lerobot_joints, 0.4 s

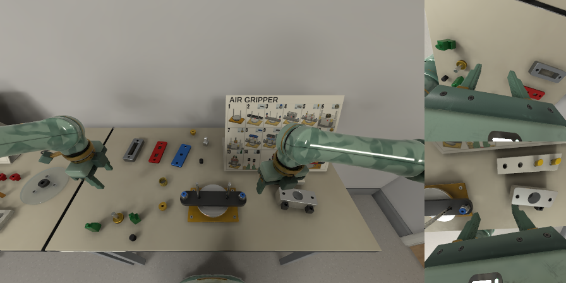R joints 73 48 -87 124 103 -105 99, 367 -183 122, 1 1 -100, 16 -99 -1, 70. L joints 96 66 -115 107 104 -79 -25, 417 361 102, 1 0 -100, 100 0 1, 59. Torso joints 378. Base. Head 0 48. Camera 131 0 593, 67 0 -74, 0 -100 0
{"right_j1.pos": 73.4, "right_j2.pos": 48.4, "right_j3.pos": -86.9, "right_j4.pos": 123.8, "right_j5.pos": 103.0, "right_j6.pos": -104.5, "right_j7.pos": 99.0, "right_grip.pos": 63, "left_j1.pos": 95.7, "left_j2.pos": 66.5, "left_j3.pos": -114.8, "left_j4.pos": 107.4, "left_j5.pos": 104.4, "left_j6.pos": -78.5, "left_j7.pos": -25.4, "left_grip.pos": 53, "t1.pos": 378.0, "forward.pos": 0.0, "left.pos": 0.0, "turn_left.pos": 0.0, "pan.pos": 0.0, "tilt.pos": 48.0}

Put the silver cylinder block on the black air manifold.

{"right_j1.pos": 68.9, "right_j2.pos": 58.1, "right_j3.pos": -82.0, "right_j4.pos": 123.6, "right_j5.pos": 102.5, "right_j6.pos": -103.1, "right_j7.pos": 46.3, "right_grip.pos": 63, "left_j1.pos": 95.7, "left_j2.pos": 66.5, "left_j3.pos": -114.8, "left_j4.pos": 107.4, "left_j5.pos": 104.4, "left_j6.pos": -78.6, "left_j7.pos": -25.3, "left_grip.pos": 53, "t1.pos": 378.0, "forward.pos": 0.0, "left.pos": -0.2, "turn_left.pos": 0.0, "pan.pos": 0.0, "tilt.pos": 48.0}
